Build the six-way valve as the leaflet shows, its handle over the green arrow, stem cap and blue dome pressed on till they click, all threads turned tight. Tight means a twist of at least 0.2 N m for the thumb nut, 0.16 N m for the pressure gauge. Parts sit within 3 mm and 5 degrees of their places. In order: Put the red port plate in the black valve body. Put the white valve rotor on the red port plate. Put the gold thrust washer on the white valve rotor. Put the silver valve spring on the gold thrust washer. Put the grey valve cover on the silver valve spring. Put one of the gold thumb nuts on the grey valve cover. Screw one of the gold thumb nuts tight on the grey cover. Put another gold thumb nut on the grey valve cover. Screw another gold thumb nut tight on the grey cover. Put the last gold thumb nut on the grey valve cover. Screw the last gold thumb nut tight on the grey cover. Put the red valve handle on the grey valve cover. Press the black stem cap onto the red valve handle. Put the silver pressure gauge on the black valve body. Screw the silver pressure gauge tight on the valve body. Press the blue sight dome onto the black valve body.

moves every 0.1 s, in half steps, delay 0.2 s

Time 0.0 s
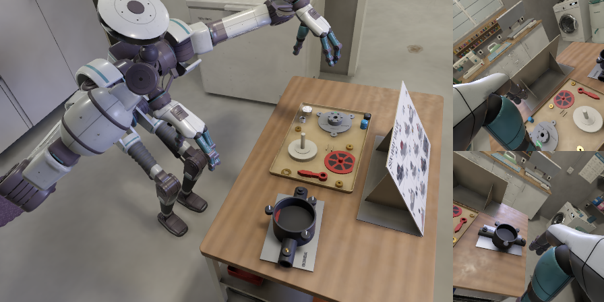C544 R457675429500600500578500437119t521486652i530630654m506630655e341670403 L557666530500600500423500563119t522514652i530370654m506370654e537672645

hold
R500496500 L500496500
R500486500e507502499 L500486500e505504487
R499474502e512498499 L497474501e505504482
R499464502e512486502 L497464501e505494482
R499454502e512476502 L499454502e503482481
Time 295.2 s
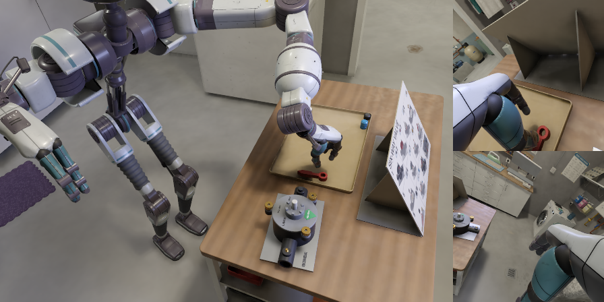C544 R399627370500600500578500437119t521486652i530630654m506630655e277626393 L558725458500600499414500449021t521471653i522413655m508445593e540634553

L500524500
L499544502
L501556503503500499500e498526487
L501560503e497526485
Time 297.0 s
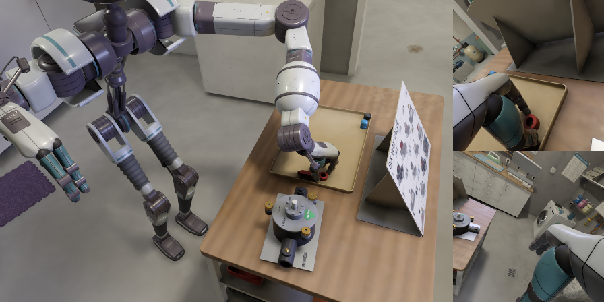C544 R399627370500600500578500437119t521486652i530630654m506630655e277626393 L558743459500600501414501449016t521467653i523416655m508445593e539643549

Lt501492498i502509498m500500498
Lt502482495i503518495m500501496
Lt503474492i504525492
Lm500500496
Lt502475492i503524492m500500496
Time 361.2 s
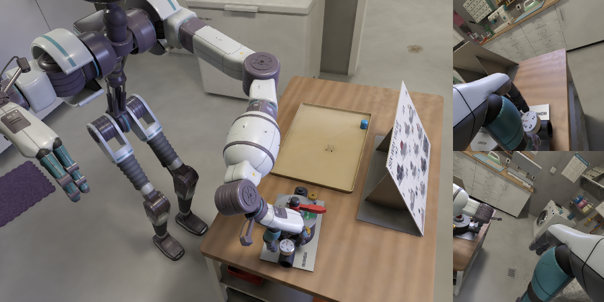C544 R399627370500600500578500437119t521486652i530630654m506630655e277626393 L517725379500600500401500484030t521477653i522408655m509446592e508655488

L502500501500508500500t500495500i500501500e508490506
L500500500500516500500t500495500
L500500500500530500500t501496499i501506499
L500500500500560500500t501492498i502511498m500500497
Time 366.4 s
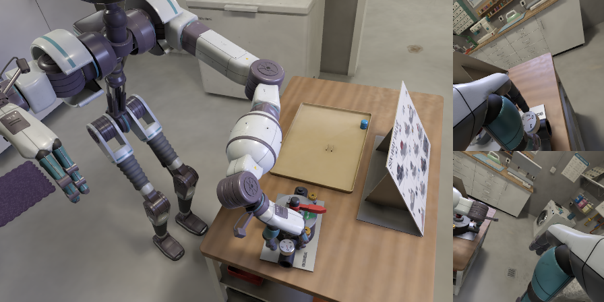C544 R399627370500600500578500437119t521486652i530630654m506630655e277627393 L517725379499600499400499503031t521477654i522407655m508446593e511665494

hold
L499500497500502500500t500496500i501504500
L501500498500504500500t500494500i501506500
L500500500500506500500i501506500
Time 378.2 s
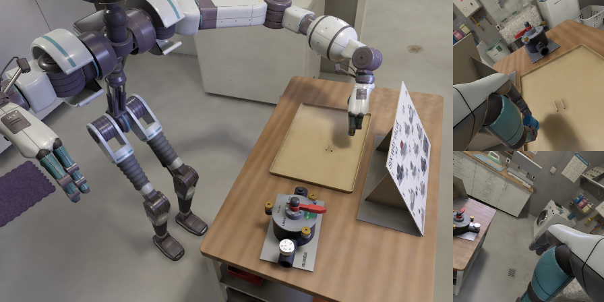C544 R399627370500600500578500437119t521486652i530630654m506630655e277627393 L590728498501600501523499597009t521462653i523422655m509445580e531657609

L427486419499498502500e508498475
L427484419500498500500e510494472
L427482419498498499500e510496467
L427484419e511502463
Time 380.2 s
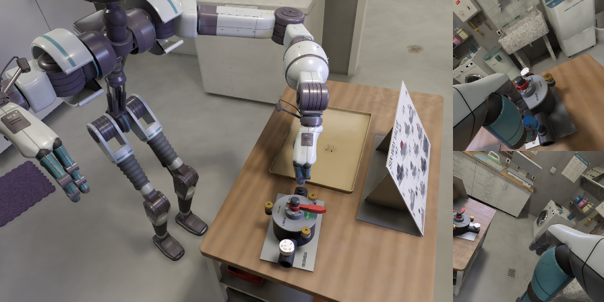C544 R399627370500600500578500437119t521486652i530630654m506630655e277626393 L535716434500600500516500599009t521462653i523422655m509445580e538657572

L499530497498500499500
L501530498
L500526500497500501500
L500516500
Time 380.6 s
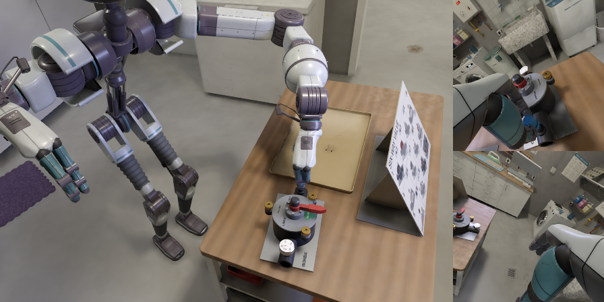C544 R399627370500600500578500437119t521486652i530630654m506630655e277626393 L535719434500600499516501599009t521462653i523422655m509445580e538659572

L500512500
L498512499
L500512500t502485496m500499499
L500512500
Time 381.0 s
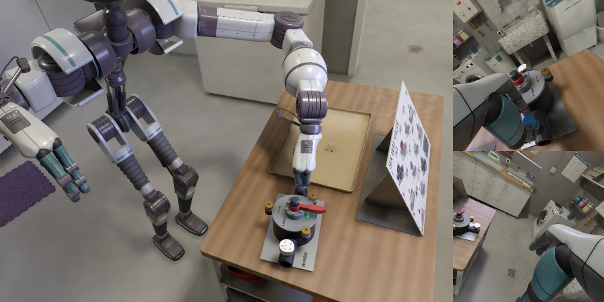C544 R399627370500600500578500437119t521486652i530630654m506630655e277626393 L535723434500600498516502599009t521462653i523422655m509445580e537661573

L500512500
L500512500
L500516500
L500520500
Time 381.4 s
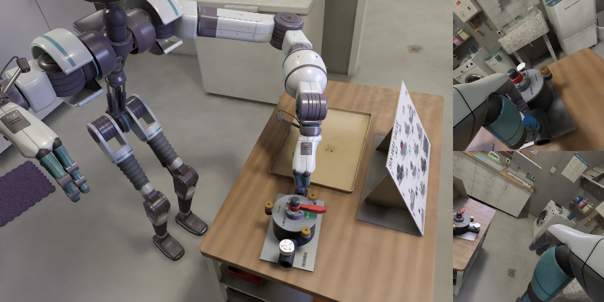C544 R399626370500600500578500437119t521486652i530630654m506630655e277626393 L535725434500600498516502599009t522462653i523422654m509444579e537662573

L500524500
L500526500
L500526500
L500524500
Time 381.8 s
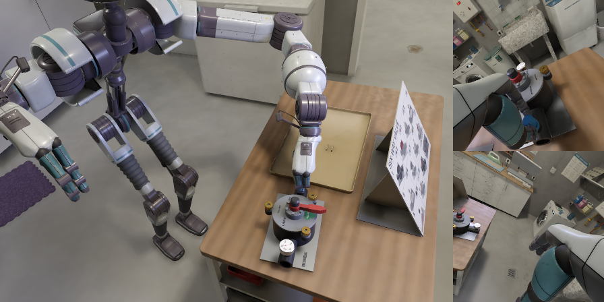C544 R399626371500600500578500437119t521486652i530630654m506630655e277626393 L535726434500600498516502599009t522462653i523422654m509444579e537663573

L500516500
L500508500
L500500500e503490499
L500494500
L500492500
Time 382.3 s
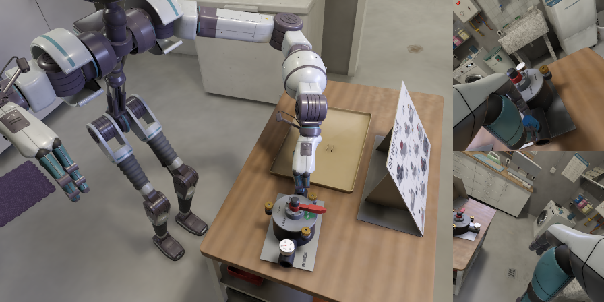C544 R399627370500600500578500437119t521486652i530630654m506630655e277626393 L535726434500600498516502599009t521463653i524423654m509444579e537663573

L500490500
L500490500
L500490500
hold
hold
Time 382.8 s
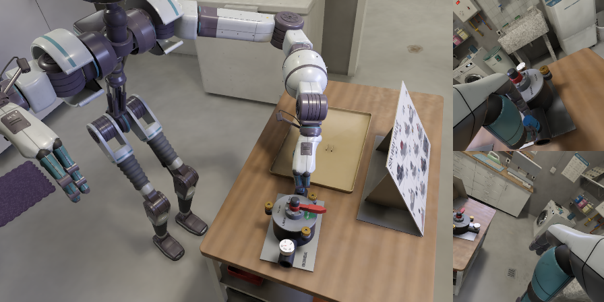C544 R399627370500600500578500437119t521486652i530630654m506630655e277626393 L535725434500600498517502599010t522463653i523422655m509444579e537662573

L500494500t500492498i501508498
L500496500t500499500i500499500
Lt500501500
L499494502i500499500
L499486502t500500499
L498474504t500501500i500499500
L500452513t500505500i499495500m500500501
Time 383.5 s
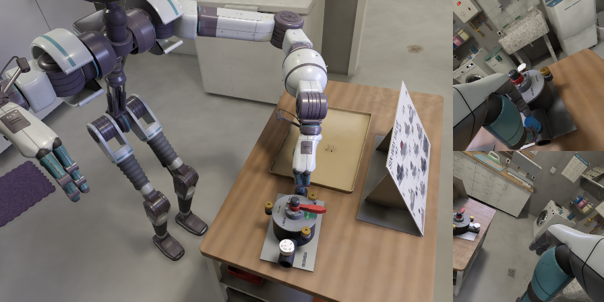C544 R399626370500600500578500437119t521486652i530630654m506630655e277626393 L535724434500600498516502599013t521465654i523420655m509444579e537661573

L500438530503500499500t500508500i499491500m500499504
L503428551t500510500i498489500m500502509
L501428571t500511500i499489500m500502509e502460566
L503426581t500511500i499489500m500502509e499456576
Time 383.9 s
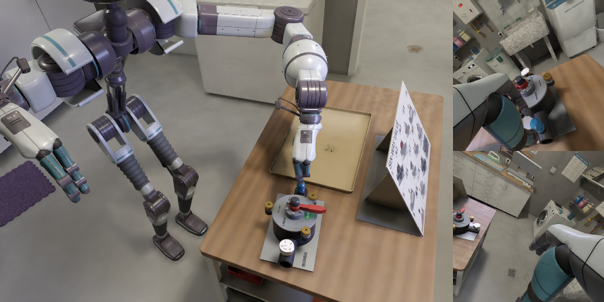C544 R399627370500600500578500437119t521486652i530630654m506630655e277626393 L535714438501600499516501599021t521470653i522414655m509444581e538658576

L504426583t500511500i500489500
L501434575t500509500i500492500m500500504
L502444564504500502500
L503458547
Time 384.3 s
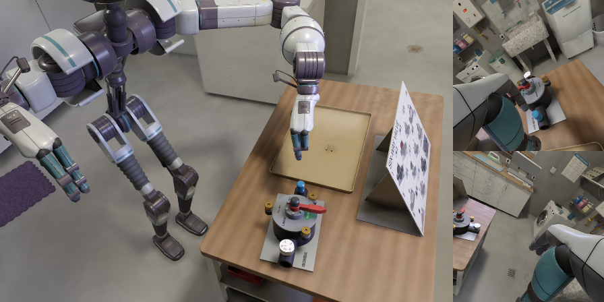C544 R399627370500600500578500437119t521486652i530630654m506630655e277627393 L535699454501600498516501599040t521483653i521400655m509446592e537650591

L502472530i500499500
L501488516
hold
L500500500
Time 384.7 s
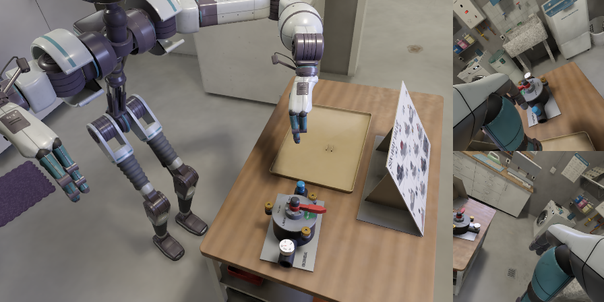C544 R399627370500600500578500437119t521486652i530630654m506630655e277627393 L535691463501600499516500599046t521487653i521397655m509446593e536646600

hold
hold
hold
hold
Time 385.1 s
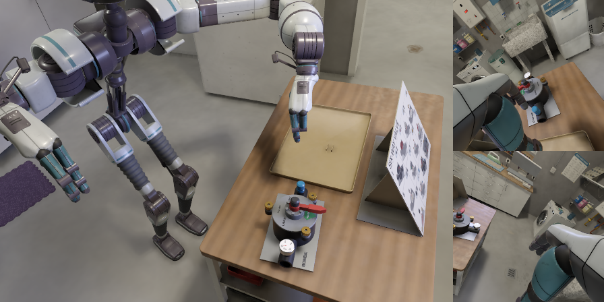C544 R399627370500600500578500437119t521486652i530630654m506630655e277627393 L535690463500600500516500599046t521488653i521397655m509446593e536645601

hold
hold
hold
hold
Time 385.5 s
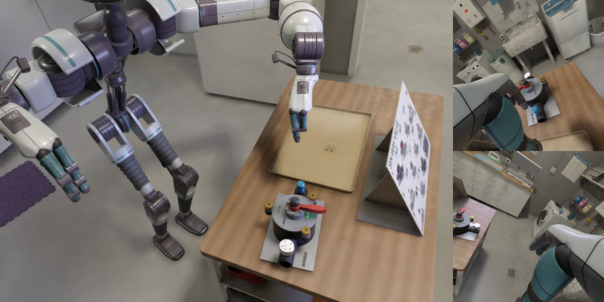C544 R399627370500600500578500437119t521486652i530630654m506630655e277627393 L535690463500600500516500599046t521488653i521397655m509446593e536645601

hold
hold
hold
hold
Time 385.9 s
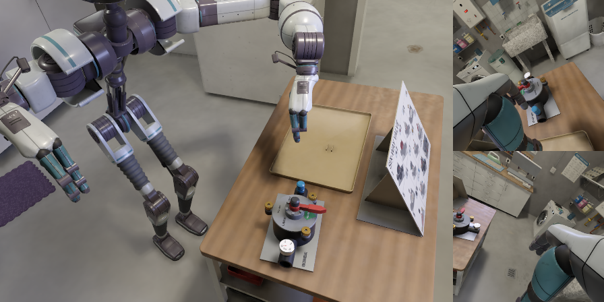C544 R399627370500600500578500437119t521486652i530630654m506630655e277627393 L535690463500600500516500599046t521488653i521397655m509446593e536645601

done
